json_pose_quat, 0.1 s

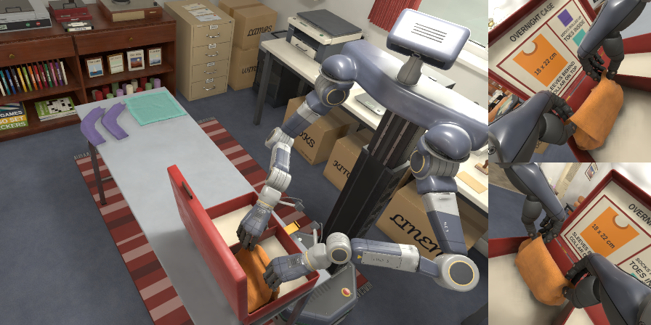R 509 1 129, 14 6 -99, 89 43 15, 5, tips 15 39 123, 22 58 125, 4 59 125, -13 53 122, -28 55 109. L 516 136 129, 13 -7 -99, -87 46 -15, 4, tips 17 -43 122, 21 -62 125, 4 -62 125, -12 -57 122, -28 -59 109. Base. Camera 1015 454 1120, -49 -55 -68, -82 56 13
{"right": {"position": [0.509, 0.001, 0.129], "rotation": [0.043, 0.532, 0.843, 0.065], "gripper": 0.005, "thumb": [0.015, 0.039, 0.123], "index": [0.022, 0.058, 0.125], "middle": [0.004, 0.059, 0.125], "ring": [-0.013, 0.053, 0.122], "little": [-0.028, 0.055, 0.109]}, "left": {"position": [0.516, 0.136, 0.129], "rotation": [0.039, -0.515, 0.854, -0.065], "gripper": 0.004, "thumb": [0.017, -0.043, 0.122], "index": [0.021, -0.062, 0.125], "middle": [0.004, -0.062, 0.125], "ring": [-0.012, -0.057, 0.122], "little": [-0.028, -0.059, 0.109]}, "base": [0.000, 0.000, 0.000]}

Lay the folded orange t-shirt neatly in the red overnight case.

{"right": {"position": [0.493, -0.001, 0.113], "rotation": [0.038, 0.530, 0.845, 0.061], "gripper": 0.000, "thumb": [0.017, 0.053, 0.118], "index": [0.021, 0.048, 0.122], "middle": [0.004, 0.054, 0.123], "little": [-0.027, 0.055, 0.109]}, "left": {"position": [0.501, 0.134, 0.115], "rotation": [0.036, -0.512, 0.856, -0.061], "gripper": 0.000, "thumb": [0.017, -0.052, 0.118], "index": [0.021, -0.055, 0.123], "middle": [0.004, -0.058, 0.124]}}
